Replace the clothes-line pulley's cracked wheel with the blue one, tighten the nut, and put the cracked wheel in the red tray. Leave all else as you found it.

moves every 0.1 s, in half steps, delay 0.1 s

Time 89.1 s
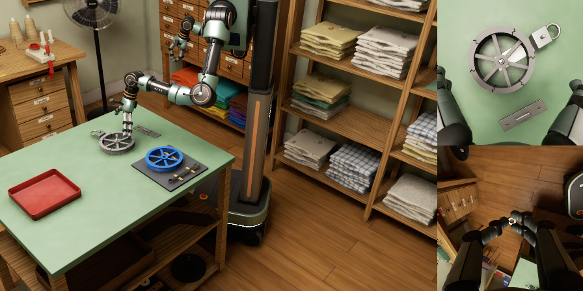C534 R447737826464593510579536450002t500489645i512509647m488508646e541712810 L401750654469594486459500591126t500601626i512398629m488399630e494699637

L482526461500522503500t500499500i500501500m500501500
L487540468500518503500t500495504i500505503m500504503
L493550483500512500500t500499501i500502501m500501500
L499556496t500496504i500503502m500504503
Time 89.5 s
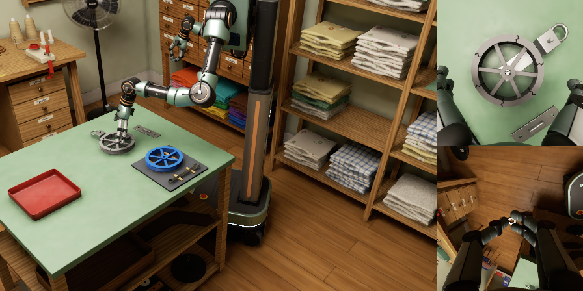C534 R447737826464593510579536450002t500489645i512509647m488508646e541712810 L397756647466594490472500596126t500598628i512402631m488402632e494696633

L501548502t500501500i500499500m500500499
L501536502m500499499
L502518499
L503506500
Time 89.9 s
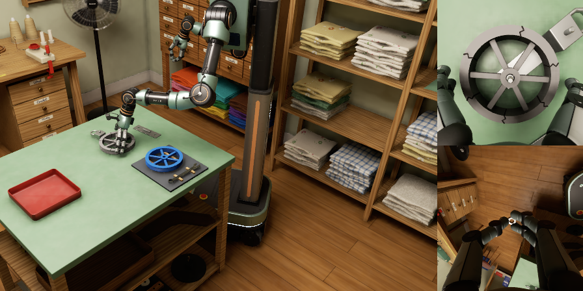C534 R447737826464593510579536450002t500489645i512509647m488508646e541712810 L396766647466594491474500597126t500597630i512403632m488404633e494700638

L503500500
hold
Lt500495504i500503501m500505503
Lt500487510i500511507m500513509
Lt500487510i500511507
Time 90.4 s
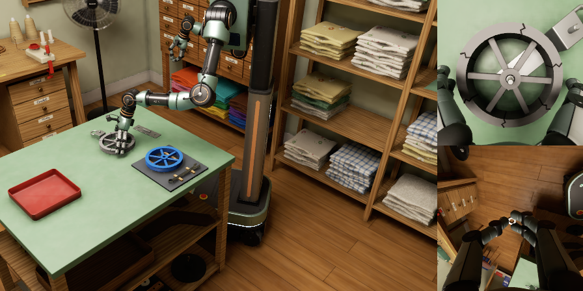C534 R447737826464593510579536450002t500489645i512509647m488508646e541712810 L396768647466594491474500597126t500597630i512403632m488404633e494700638

Lt500489508i500510507m500510507
Lt500500499i500508505m500501501
Lt500496502i500503502m500506503
Lt500490505i500507503m500510505
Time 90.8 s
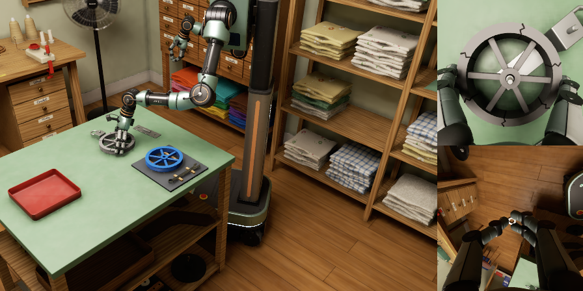C534 R447737826464593510579536450002t500489645i512509647m488508646e541712810 L396767647466594491474500597126t500589637i512413639m488411638e494700638

Lt500483509i500510504m500514506
Lt500481509i500511505m500514506
hold
hold
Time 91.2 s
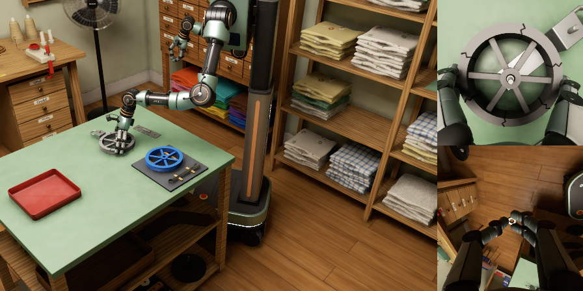C534 R447737826464593510579536450002t500489645i512509647m488508646e541712810 L396767647466594491474500597126t500587638i512414639m488414639e494700638

L502474499i500511505
L502450499
L500430500
L502424496500498500500
L501424477500492500500
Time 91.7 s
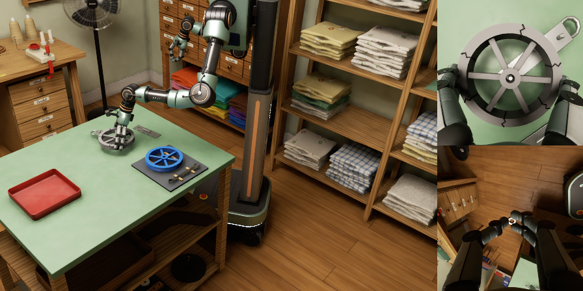C534 R447737826464593510579536450002t500489645i512509647m488508646e541712810 L396759647466594491474500597126t500587638i512414639m488413639e494697634

L498430450500486500500
L495448415500476500500
L491464385500468500500
L490482374500464500500
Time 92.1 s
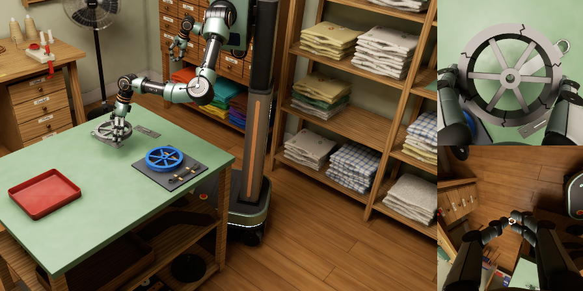C534 R447737826464593510579536450002t500489645i512509647m488508646e541712810 L396746637467594488464500593126t500587638i512414639m488414639e491685621

L489490369500462500500
L490500374500464500500
L490508374500464500500
L492520383500466500500
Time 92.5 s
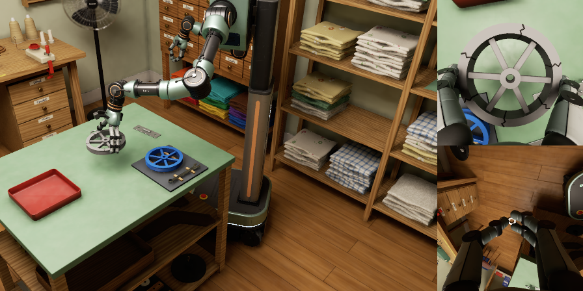C534 R447737826464593510579536450002t500489645i512509647m488508646e542712810 L393744610472594480441499581126t500587638i512414639m488413639e488674614

L493530399498470501500
L498542435498480501500
L500548473
L502550496497498500500
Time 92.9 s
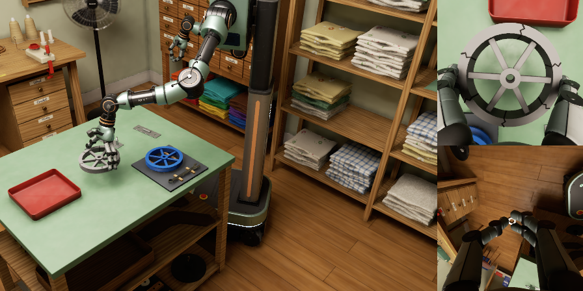C534 R447737826464593510579536450002t500489645i512509647m488508646e541712810 L392750588476594475425499567126t500587638i512414639m488413639e482677618

L502546503
L504546505
L502544503
L502544503
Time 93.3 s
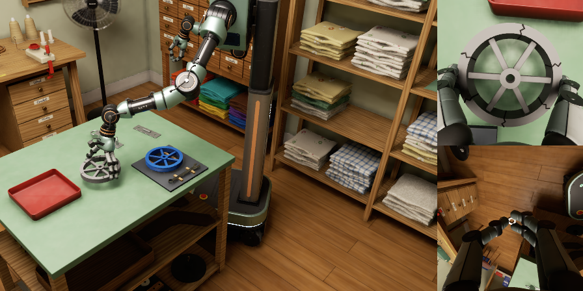C534 R447737826464593510579536450002t500489645i512509647m488508646e542712810 L392761588477594474425500566126t500587638i512414639m488413639e478683624

L501538502
L503522500i500510505m500514507
L504506502
hold
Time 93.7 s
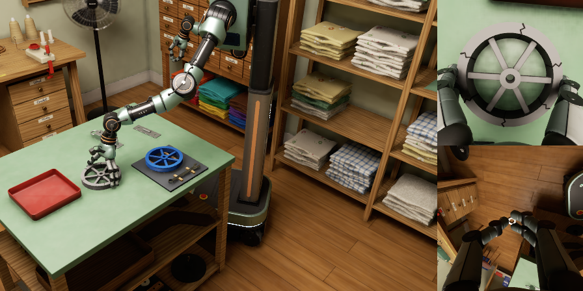C534 R447737826464593510579536450002t500489645i512509647m488508646e542712810 L392769588477594474425500566126t500587638i512414639m488413639e475686629

hold
L500498500
hold
L503498500
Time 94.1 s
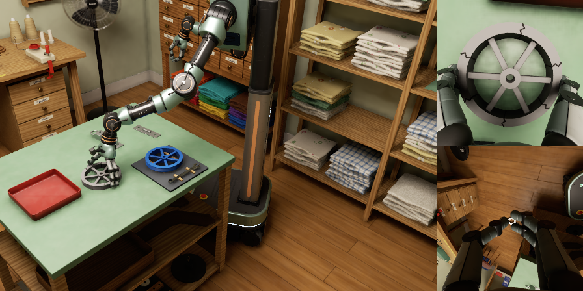C534 R447737826464593510579536450002t500489645i512509647m488508646e541712810 L392769588477594474425500566126t500587638i512414639m488413639e475686629

hold
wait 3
L501496502
hold
hold
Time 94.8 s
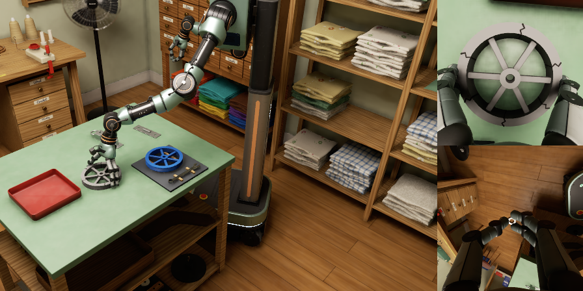C534 R447737826464593510579536450002t500489645i512509647m488508646e541712810 L392769588477594474425500566126t500587638i512414639m488413639e475686629

hold
L503498500t500489506i500506503m500510505
Lt500497502i500501501m500502502
Lt500501499i500499499m500499499
Lt500502498i500498498m500498498
Lt500503497i500497497m500497497
Lt500505496i500494495m500495496
Lt500508494i500491495m500492495
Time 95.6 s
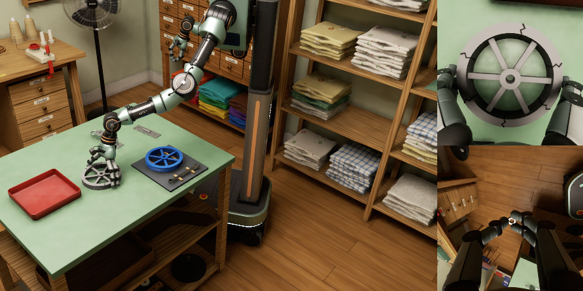C534 R447737826464593510579536450002t500489645i512509647m488508646e542712810 L392769588477594474425500566126t500590635i512411637m488410636e475686629

Li500493496
hold
hold
L501490502
L501468502
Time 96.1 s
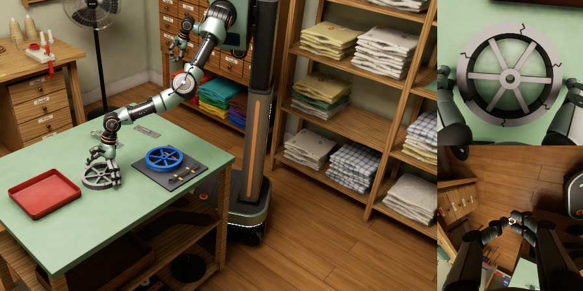C534 R447737826464593510579536450002t500489645i512509647m488508646e542712810 L392769588477594474425500566126t500597630i512403632m488403632e475686629

L503444500
L504428499
L505418506
L511420529
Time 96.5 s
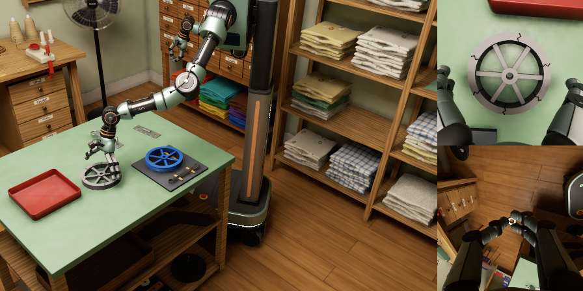C534 R447737826464593510579536450002t500489645i512509647m488508646e542712810 L392759587477594474425500566126t500598630i512403632m488403632e479682623

L519426560500502500500
L529450598500504500500
L536474625500504500500
L539494632500504500500
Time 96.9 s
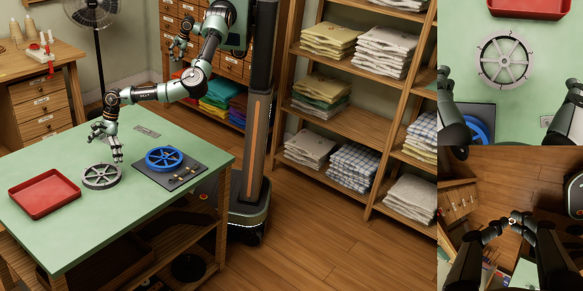C534 R447737826464593510579536450002t500489645i512509647m488508646e542712810 L395745599476593474426500567126t500598630i512403632m488403632e487674614

L536506625501504502500
L529510598501504502500
L521510566
L511504532
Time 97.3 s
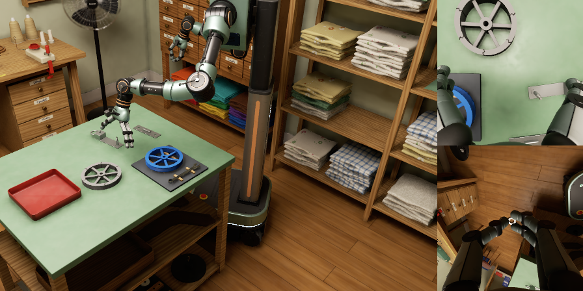C534 R447737826464593510579536450002t500489645i512509647m488508646e541712810 L402746624475593474428500569126t500598630i512403632m488403632e492680617

L504500512
hold
hold
B501499501
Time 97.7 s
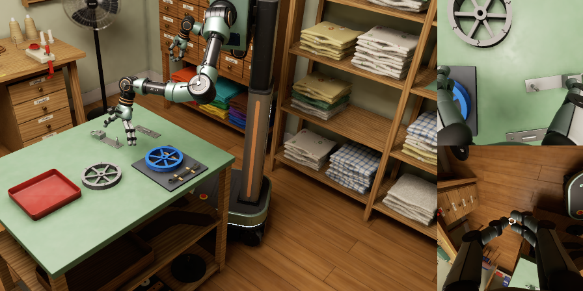C534 R447737826464593510579536450002t500489645i512509647m488508646e541712810 L403747628475593474428500569126t500598630i512403632m488403632e493683619

B504496508
B509490519
B516483533
B522477545
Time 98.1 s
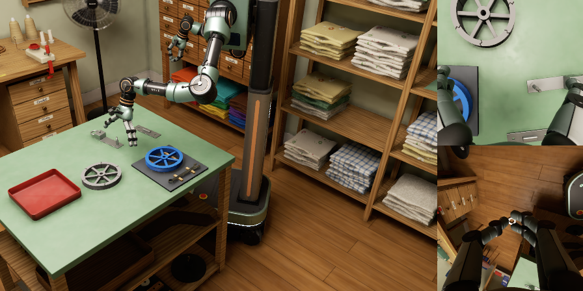C534 R444737825464593509580536452002t500489645i512509647m488508646e538712812 L404747626475593474426499568126t500598630i512403632m488403632e495683620

B528471556
B531467563
B536464571
B538463576
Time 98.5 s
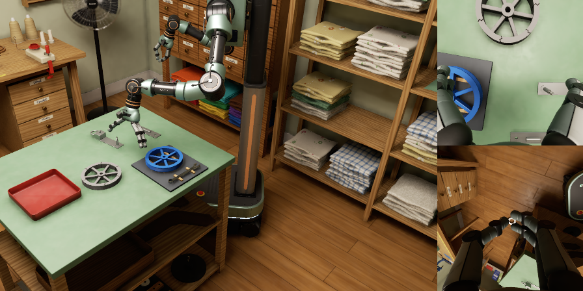C534 R423737824463593503586536465002t500489645i512509647m488508646e518712825 L414747621480593470417499556126t500598630i512403632m488403632e504683628

B540461580
B541460582
B539461578
B539462577
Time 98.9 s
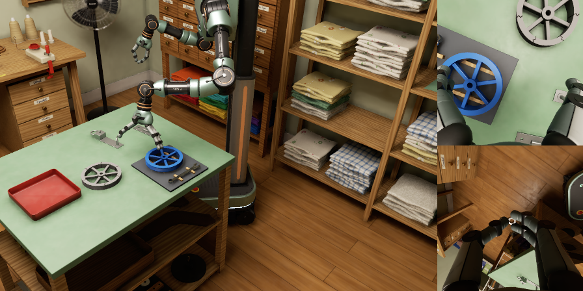C534 R393737814463593495592536485002t500489645i512509647m488508646e486712837 L429747615487593467407499536126t500598630i512403632m488403632e516683642

B535465571
B531469563
B526473554
B521478543
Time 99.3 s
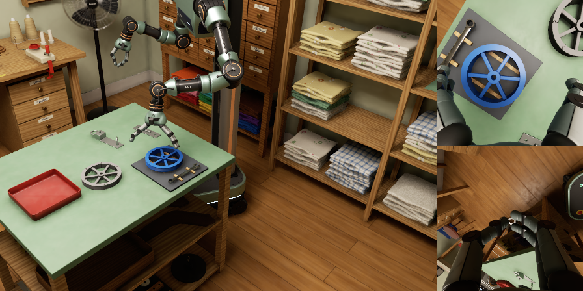C534 R367738800465593487593536505002t500489645i512509647m488508646e454712841 L445747612494593465401500515126t500598630i512403632m488403632e524683657

B515483533
B509490519
hold
hold
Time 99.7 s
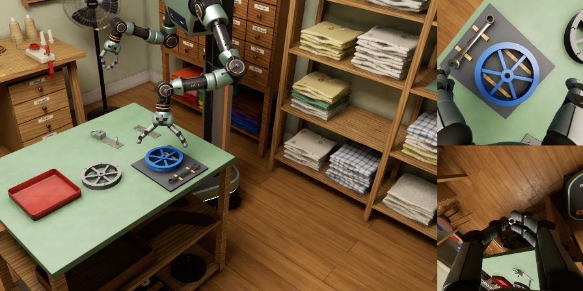C534 R356738791467593484592536514002t500489645i512509647m488508646e439712841 L452747612498593464400500505126t500598630i512403632m488403632e527683665

hold
hold
hold
hold
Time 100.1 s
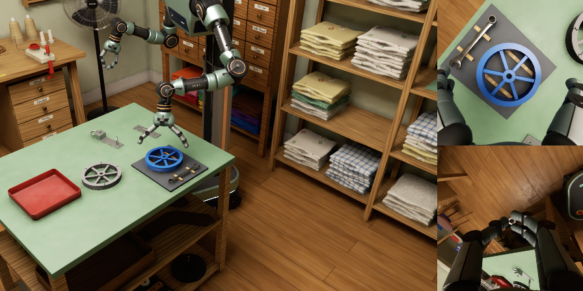C534 R357737791466593484592536514002t500489645i512509647m488508646e439712841 L453747612497593464400499505126t500598630i512403632m488403632e527683665

hold
hold
hold
L505510506500506500500
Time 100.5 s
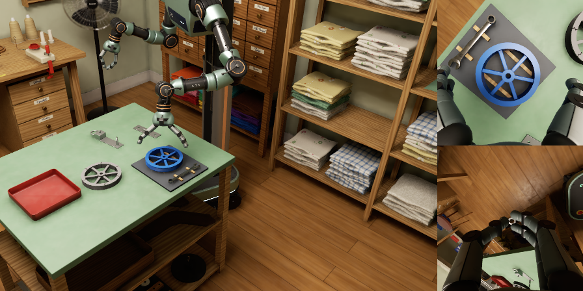C534 R357737791466593484592536514002t500489645i512509647m488508646e438712841 L452747612498593464400500505126t500598630i512403632m488403632e527683665

L507520510499510498500
L507516510
hold
hold
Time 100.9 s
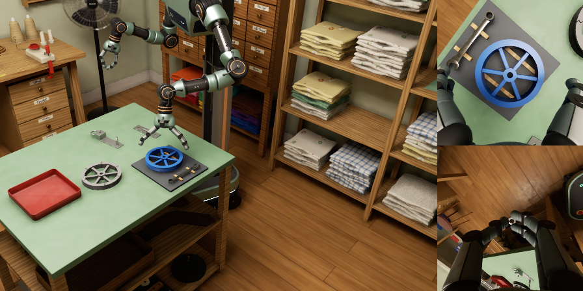C534 R357737791466593484592536514002t500489645i512509647m488508646e438712841 L453750613497593464400500510126t500598630i512403632m488403632e527684666

L501498502
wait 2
L500516503
L500534503500500503500
L500548503
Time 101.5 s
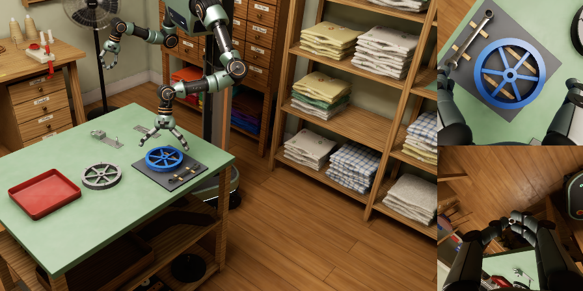C534 R357737791466593484592536514002t500489645i512509647m488508646e438712841 L453753613497593464400500510126t500598630i512403632m488403632e527685667

L501550502
L501544504
L500532503
L501516502
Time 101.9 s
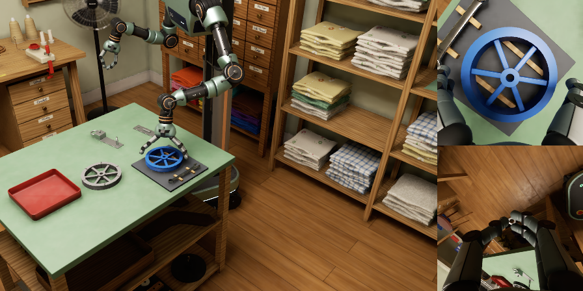C534 R357737791466593484592536514002t500489645i512509647m488508646e438712841 L453762614496593464400499510126t500598630i512403632m488403632e524692672

hold
hold
hold
Lt500495504i500505502m500505502
Lt500487510i500512508m500513508
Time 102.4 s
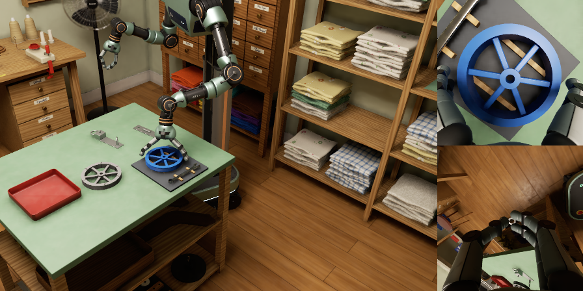C534 R357737791466593484592536514002t500489645i512509647m488508646e438712841 L453764614496593464400499510126t500597630i512403632m488403632e523693674

Lt500487510i500512509m500513509
Lt500495504i500506504m500506504
Lt500496502i500503501m500503502
Lt500491504i500505502m500507503
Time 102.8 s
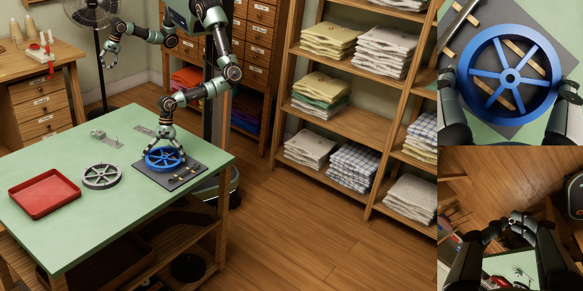C534 R357737791466593484592536514002t500489645i512509647m488508646e438712841 L453764614496593464400499510126t500588638i512414639m488412638e523693674

Lt500485507i500509504m500511505
hold
Li500510505m500512506
Lt500487506
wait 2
L501476502
L501450502
L497430502500504500500
L489424508500508500500
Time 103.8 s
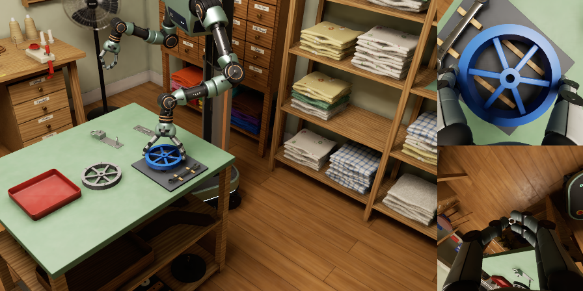C534 R357737791466593484592536514002t500489645i512509647m488508646e438712841 L453759614496593464400499510126t500586639i512415639m488413638e525690671

L460436527500524500500
L431452545500542500500
L415468554500552500500
L409476556500556500500
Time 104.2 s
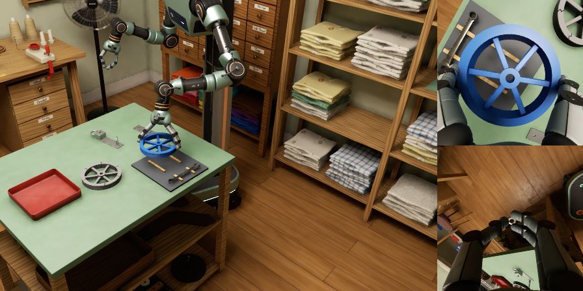C534 R357737791466593484592536514002t500489645i512509647m488508646e438712841 L446747618490593465403499526126t500586639i512415639m488413638e525687668

L408484557500556500500
L408488557498556501500
L409496556498556501500
L409504556501556502500
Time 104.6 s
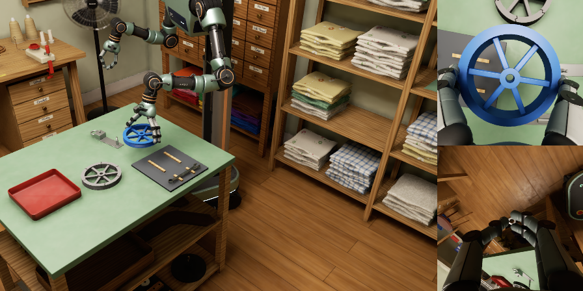C534 R357737791466593484592536514002t500489645i512509647m488508646e438712841 L426744629477593472421500562126t500586639i512415640m488413638e513698676

L409510556501556502500
L409514556498556501500
L420522550498550501500
L434528542500542500500
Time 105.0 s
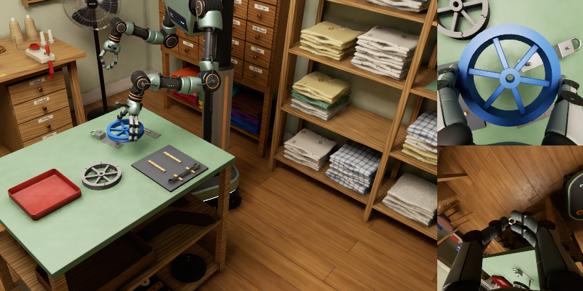C534 R357737791466593484592536514002t500489645i512509647m488508646e439712841 L406746641468593483452499588126t500586639i512415640m488413638e496705685

L460532527500526500500
L483530510501512502500
L500520503501504502500
hold
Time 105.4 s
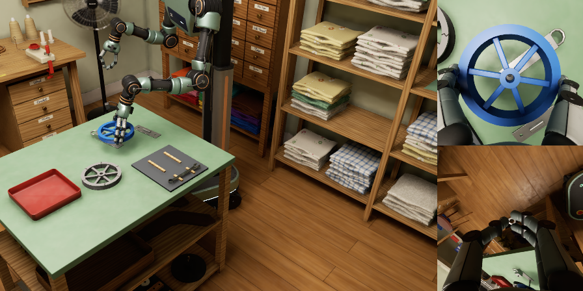C534 R357737791466593484592536514002t500489645i512509647m488508646e439712841 L396753647465593491471499596126t500586639i512415640m488413638e487707691

hold
hold
hold
hold
hold
